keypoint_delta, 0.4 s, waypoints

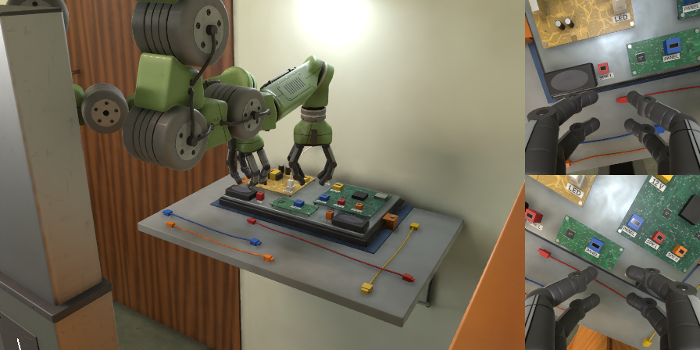R 120 480 1153, 1 100 -1, 100 -1 -3, 32, tips 18 -24 146, 18 24 146, -18 24 147, -18 -24 146. L -35 503 1199, 10 99 9, 68 0 -74, 32, tips 19 24 147, 18 -24 147, -18 -23 146, -18 23 146. Base. Camera 618, 0 38 93, 100 0 0

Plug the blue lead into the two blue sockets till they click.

R427523464507498459507499506t500500500i500500500m500500499r500500500 L442486529469503478486503480i500500500m500499500r500501500 B500500500
